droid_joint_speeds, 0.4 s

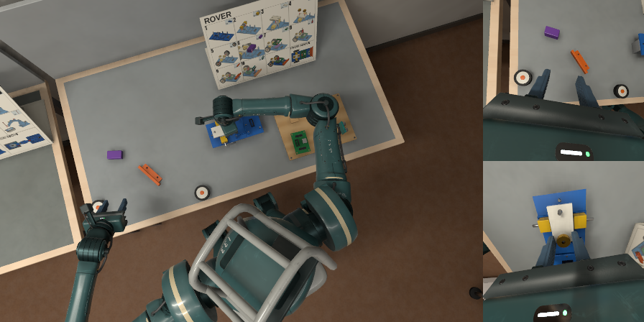R joints 80 32 -85 95 -98 91 -22, 472 -120 885, -1 -1 -100, 100 -9 -1, 31. L joints 54 100 -57 133 -97 46 14, 402 332 974, 56 -25 -79, -41 -91 0, 50. Torso joints 364. Base. Camera 167 -7 2008, 15 -9 -99, -49 -87 0

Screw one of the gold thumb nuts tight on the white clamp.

[0.08, 0.02, -0.11, 0.02, 0.07, -0.10, -2.04, 0.71, 0.00, 0.00, 0.00, 0.00, -0.01, 0.00, 0.00, 0.54, 0.002, 0.000, 0.000, 0.000]
